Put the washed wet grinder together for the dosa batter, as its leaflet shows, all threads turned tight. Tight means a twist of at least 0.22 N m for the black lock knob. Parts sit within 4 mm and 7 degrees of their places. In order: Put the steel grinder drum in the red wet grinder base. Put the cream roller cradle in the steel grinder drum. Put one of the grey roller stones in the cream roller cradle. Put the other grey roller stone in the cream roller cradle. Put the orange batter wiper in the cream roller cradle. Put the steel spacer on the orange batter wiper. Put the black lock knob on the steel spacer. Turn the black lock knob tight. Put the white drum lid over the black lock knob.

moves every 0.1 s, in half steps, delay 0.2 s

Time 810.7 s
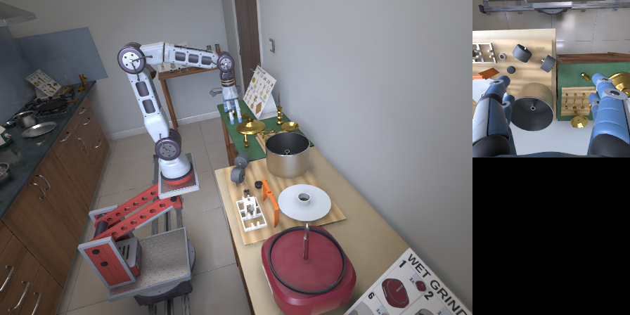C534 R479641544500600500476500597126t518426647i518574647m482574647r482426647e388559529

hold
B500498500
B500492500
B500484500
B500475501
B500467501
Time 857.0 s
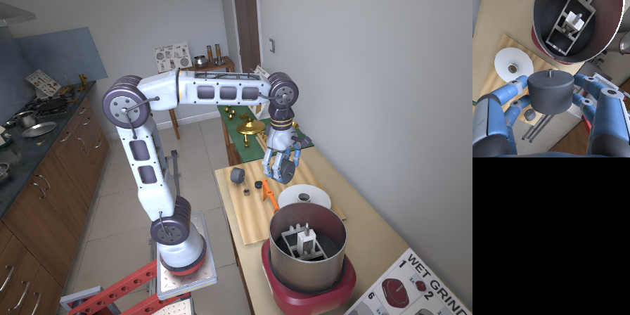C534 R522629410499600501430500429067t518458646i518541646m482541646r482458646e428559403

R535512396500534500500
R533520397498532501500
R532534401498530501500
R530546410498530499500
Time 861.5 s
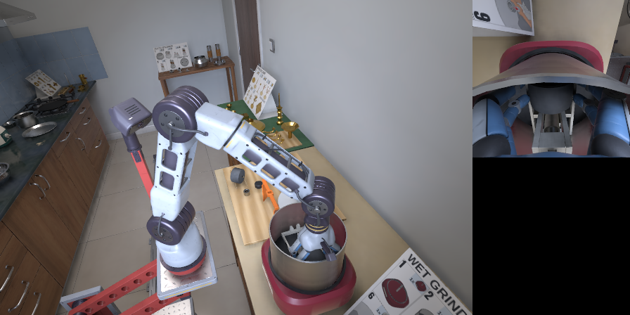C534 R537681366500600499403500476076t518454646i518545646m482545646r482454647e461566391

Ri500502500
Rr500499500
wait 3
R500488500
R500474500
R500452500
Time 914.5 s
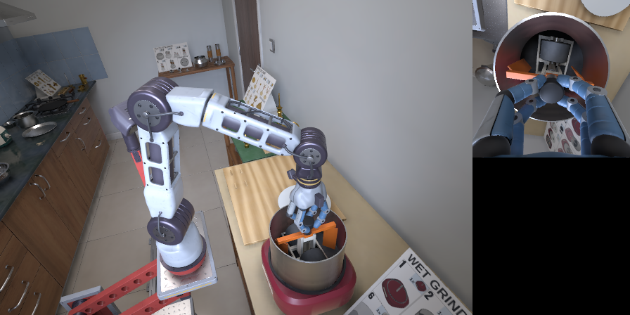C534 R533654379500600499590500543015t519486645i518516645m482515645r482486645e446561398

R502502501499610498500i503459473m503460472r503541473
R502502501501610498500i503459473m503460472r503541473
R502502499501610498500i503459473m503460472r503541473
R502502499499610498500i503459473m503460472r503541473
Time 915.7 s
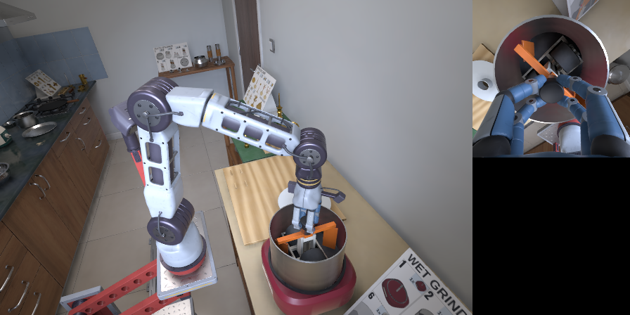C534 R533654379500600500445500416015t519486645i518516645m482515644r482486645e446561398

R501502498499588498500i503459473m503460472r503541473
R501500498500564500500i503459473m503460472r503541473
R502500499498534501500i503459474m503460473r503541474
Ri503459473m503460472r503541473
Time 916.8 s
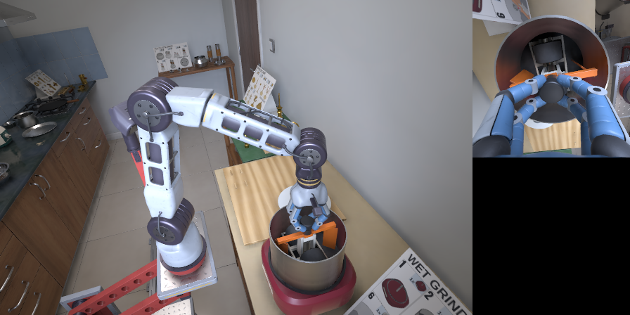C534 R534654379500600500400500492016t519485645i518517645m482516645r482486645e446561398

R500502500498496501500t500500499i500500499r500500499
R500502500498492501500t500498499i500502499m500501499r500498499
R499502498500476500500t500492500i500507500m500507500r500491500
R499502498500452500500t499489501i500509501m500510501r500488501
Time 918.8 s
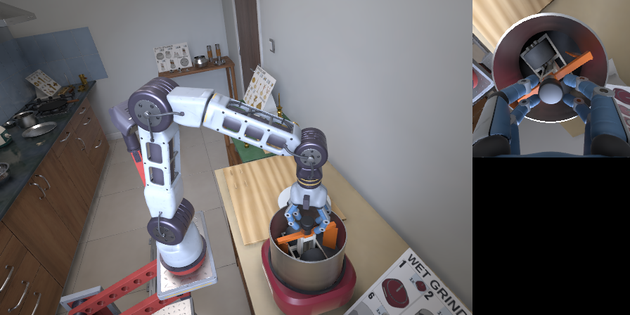C534 R534654379500600499594500466039t518473647i518527646m482527647r482473647e446561398

R500500500501390502500
R500500500500390500500
R500500500500392500500
R500500500498392501500
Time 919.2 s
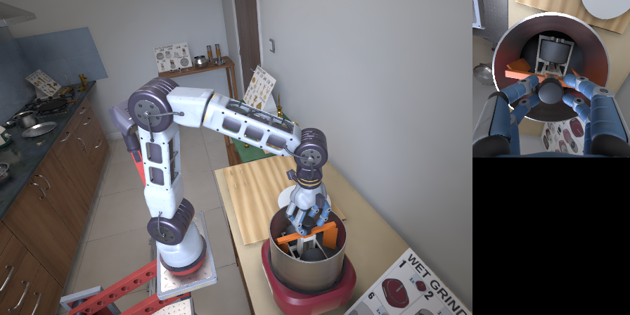C534 R534654379500600500584500555039t518473647i518527646m482527647r482473647e446561398

R500500500498390501500
R500500500501390502500
R500500500501392502500
R500500500498396501500
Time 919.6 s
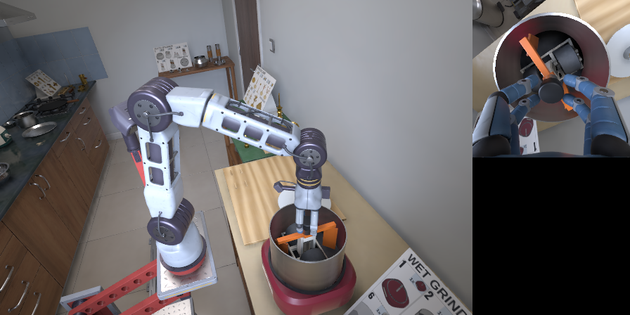C534 R534654379500600499527500596039t518473647i518527646m482527647r482473647e446561398

R500500500498414501500
R500500500500438500500
R500500500500466500500
hold
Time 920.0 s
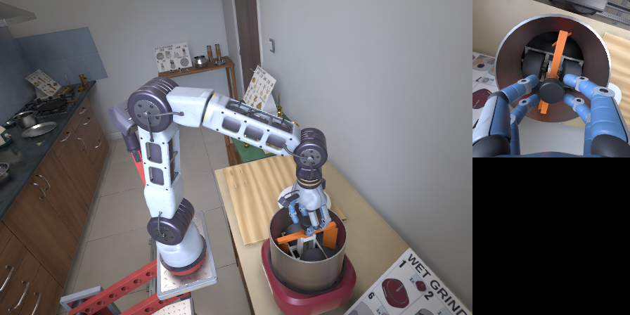C534 R534654379500600499451501587039t518473647i518527646m482527647r482473647e446561398

hold
hold
Rt500503500i500497500m500496500r500503500
Rt500507500i500494500m500493500r500507500
R500500500500502500500t500510500i500491500m500490500r500510500
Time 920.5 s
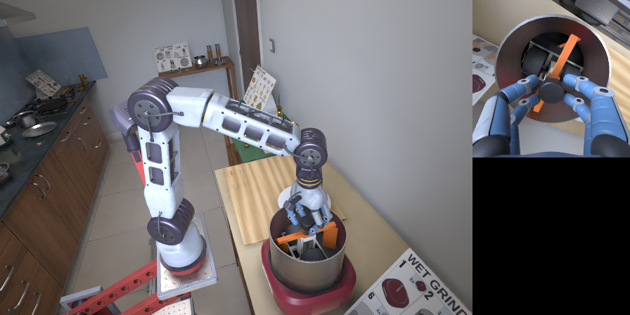C534 R534654379500600499433501574039t518473647i518527646m482527647r482473647e446561398

Rt500510500i500489500m500493500r500511500
R500500500500502500500t500505500i500496500m500494500r500505500
R500500500500506500500t500501500i500499500m500498500r500501500
R500500500500524500500t500513494i500482492m500480491r500518492
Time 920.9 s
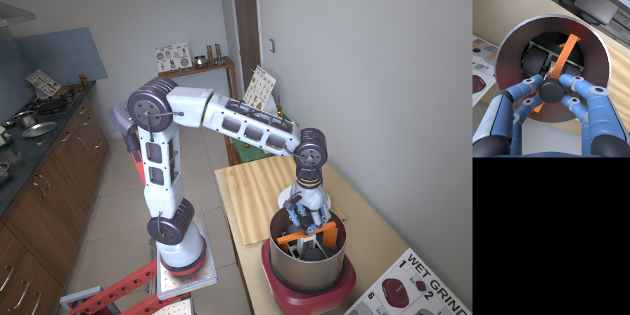C534 R534654379500600499434501575023t518482647i518520646m482520647r482481647e446561398

R500500500500548500500t500524488i500467483m500465481r500533482
R500500500500576500500i500469484m500467482r500531483
R500498500501598498500t499519491i500473487m500472486r500527486
R500498500501608498500t499520490i500471485m500470484r500530484
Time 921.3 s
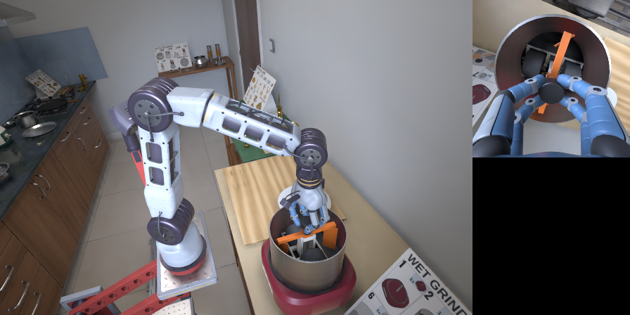C534 R534654379500600499449500586017t519485646i518517645m482516646r482484646e446561398

R500498500500610500500t499523488i500467482m500467481r500533481
R500498500500610500500t499525486i500464479m500463478r500537478
R500498500499610498500t499527485i500462477m500462476r500538476
R500496500501610498500
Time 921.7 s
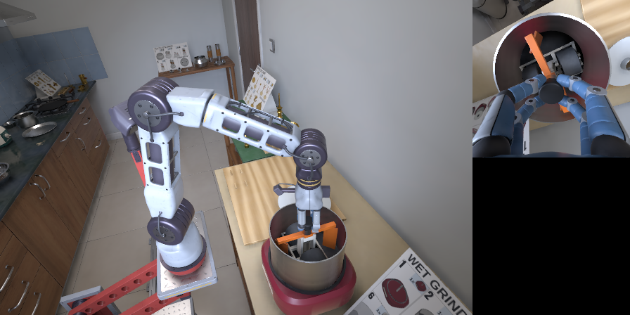C534 R534654379500600499524501597015t519485645i518516645m482515646r482485645e446561398

R500496500501610498500t498526486
R502496499500610500500
R502496499500610500500t498525486i500463478m500463477r500537477
R502496499499610498500
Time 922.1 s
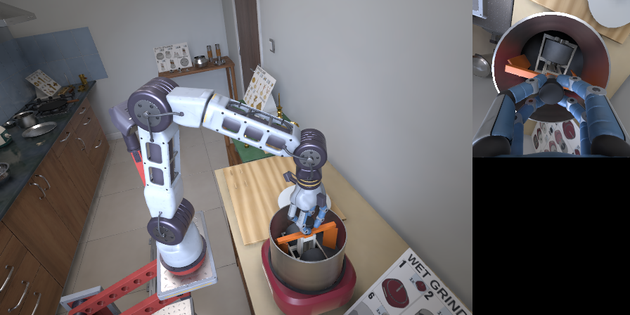C534 R534654379500600500582500557014t520486645i518516645m482515645r482485645e446561398

R500496500499610498500
R502496499499610498500i501464479m501464478
R502496499499610498500
R502496499499610498500
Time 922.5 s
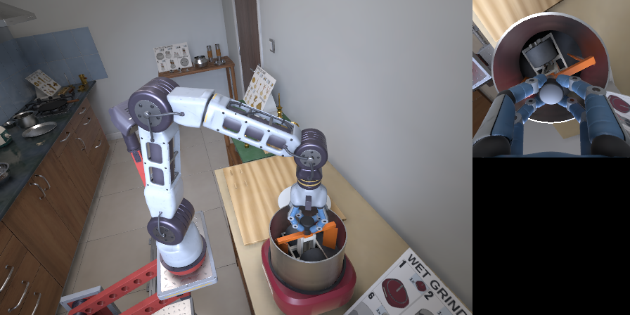C534 R533654379499600499595500468014t520486645i518516645m482515645r482485645e446561398

R502496499499610498500
R502496499499610498500
R502496499499610498500t498524487i501464479m501464478r501537478
R502496499499610498500
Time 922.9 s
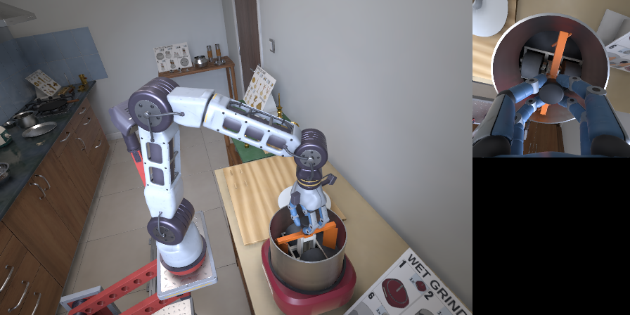C534 R533654379499600499541500409014t520486645i518516645m482515645r482485645e446561398

R502496499499610498500
R502496499499610498500
R502496499499610498500i501464479m501464478r501537478
R502496499499610498500i501464479m501464478r501537478
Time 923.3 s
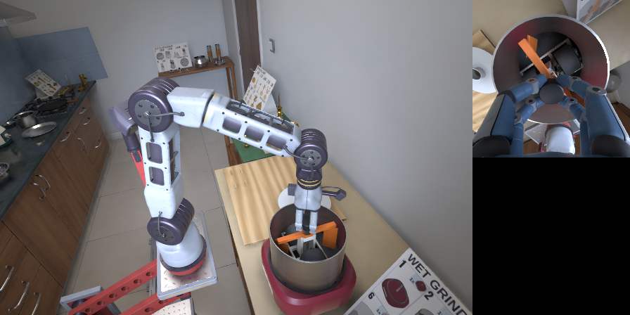C534 R533654379499600500470500405014t520486645i518516645m482515645r482485645e446561398

R502496499499606498500i501464479m501464478r501537478
R502496499499586498500i501464479m501464478r501536478
R502496499500562500500i502464479m502464478r502536478
R502496499500534500500i502464479m502464478r502536478
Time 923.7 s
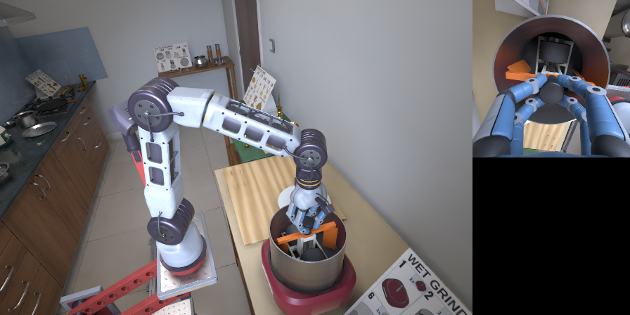C534 R534655379500600500410500457014t520486645i518516645m482515645r482485645e446561398

Ri502464479m502464479r502536478
Ri502464478m502464478r502537477
Rt497524487i502464478m502464478r502537477
Rt498518491i501472486m502472485r501529485
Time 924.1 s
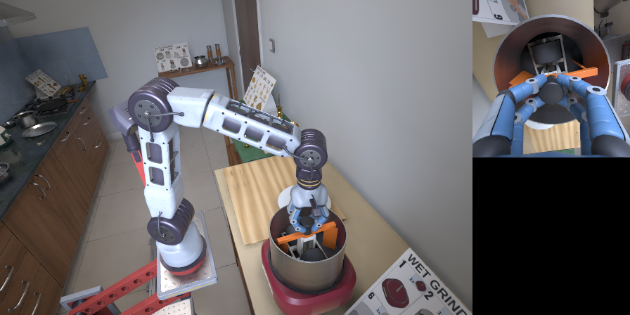C534 R534655379500600500400500495014t520486645i518516645m482515645r482485645e446561398

Rt499506497i501490496m501490496r501511496
Rt501500500i500500501m500499500r500500501
R500496500500498500500t500499500i500500499m500499500r500499500
R500496500500496500500i500500499m500499500
Rt500500499m500499499r500500499
R500498500500494500500t500498499i500501499m500501499r500498499
R499498498500476500500t499492500i500506500m500507499r500493500
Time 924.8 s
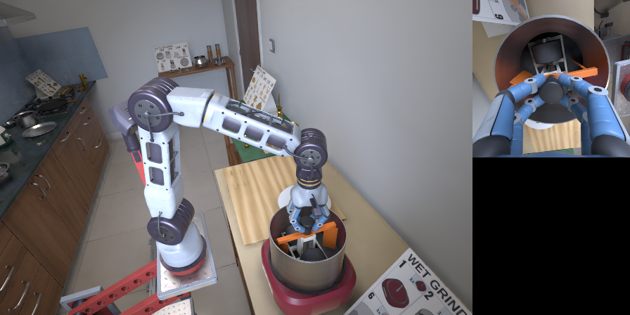C534 R534654379500600500400500494019t520484646i518519646m482518647r482483646e446561398

R499498498500452500500t499488501i500509501m500510500r500489500
R500500500498424501500t498490501m500511500
R500502500498404501500t499496501i500503501m500506501r500496501
R500502500501394502500m500501500
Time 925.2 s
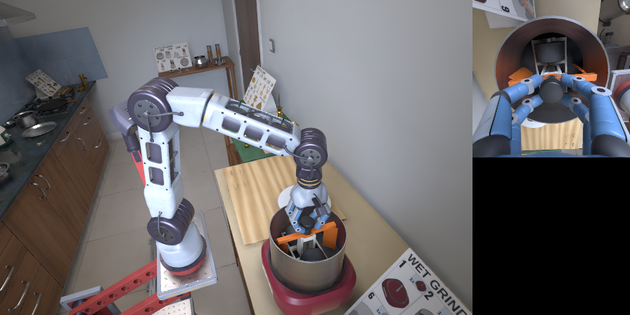C534 R534654379500600500403500475031t519477645i518524646m482523646r482477646e446561398

R500500500501392502500
R500500500500392500500m500498500
R500500500500390500500
R500500500500390500500
